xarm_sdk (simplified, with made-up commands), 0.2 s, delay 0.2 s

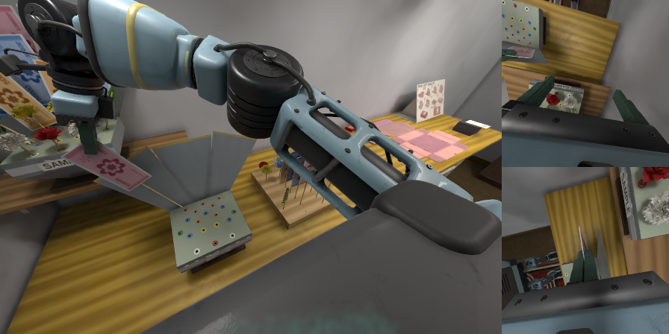R 504 144 445, 0 36 -93, 100 0 0, 0. L 500 359 571, 0 1 -100, 1 100 1, 110. Base. Head -26 41. Camera 87 -36 650, 68 -33 -66, -43 -90 0
right.set_servo_cartesian([503.7, 143.6, 444.5, 179.8, -21.0, 90.2])
right.set_gripper_position(3)
left.set_servo_cartesian([500.5, 358.7, 570.8, 179.7, -0.1, 179.6])
left.set_gripper_position(850)
base.move(0.0, 0.0, 0.0)
head.move(-25.7, 41.3)

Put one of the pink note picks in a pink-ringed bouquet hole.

right.set_servo_cartesian([503.0, 141.0, 436.1, 179.6, -21.0, 90.1])
right.set_gripper_position(2)
left.set_servo_cartesian([500.3, 358.6, 570.9, 179.7, -0.1, 179.6])
base.move(0.1, -0.1, 0.0)
